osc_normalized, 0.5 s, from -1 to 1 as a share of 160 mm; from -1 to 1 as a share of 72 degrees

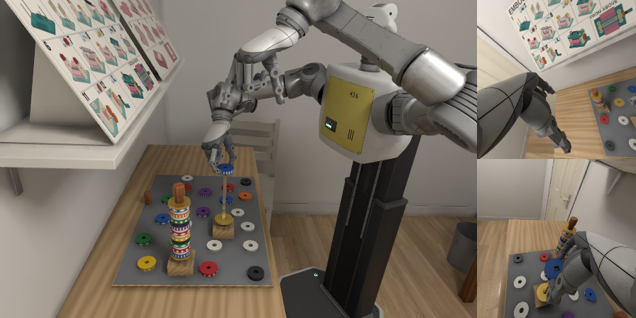R 549 5 1109, -20 26 -94, 84 54 -3, 29, tips 14 19 123, 17 81 124, 7 48 68, -11 46 61. L 588 232 1390, 0 0 -100, -100 0 0, 74, tips 9 10 133, 16 -112 134, 7 -47 80, -11 -43 71. Base. Camera 882 816 1569, -38 -82 -44, -92 40 5

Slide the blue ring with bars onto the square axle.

[0.002, -0.002, -0.172, 0.000, 0.000, 0.000, 0.73, 0.000, 0.000, 0.000, 0.000, 0.000, 0.000, 0.000, 0.000, 0.000, 0.000, 0.000, 0.000, 0.000, 0.000, 0.000, 0.000, 0.000, 0.000, -0.42, 0.000, 0.000, 0.000, 0.000, 0.000, 0.000, 0.000, 0.000, 0.000, 0.000, 0.000, 0.000, 0.000, 0.000, 0.000]
